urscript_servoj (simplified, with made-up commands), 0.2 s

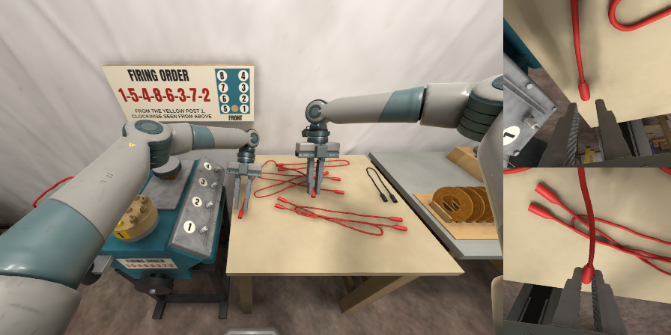R joints 109 33 -119 92 127 -89 48, 540 -214 130, -46 0 -89, 1 -100 0, 14. L joints 90 6 -113 63 132 -101 44, 536 38 45, -69 10 -72, -14 -99 0, 25. Torso joints 660. Base. Head 0 40. Camera 142 -2 574, 76 0 -65, 0 -100 0
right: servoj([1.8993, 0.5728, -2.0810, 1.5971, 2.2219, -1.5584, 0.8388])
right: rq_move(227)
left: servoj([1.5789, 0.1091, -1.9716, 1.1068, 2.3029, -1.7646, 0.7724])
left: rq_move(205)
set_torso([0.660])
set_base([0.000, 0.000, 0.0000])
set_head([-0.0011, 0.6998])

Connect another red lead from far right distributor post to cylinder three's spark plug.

right: rq_move(255)
left: servoj([1.5438, 0.1005, -1.9801, 1.0999, 2.2740, -1.7470, 0.7539])
set_base([0.000, 0.000, -0.0001])
set_head([-0.0004, 0.6987])
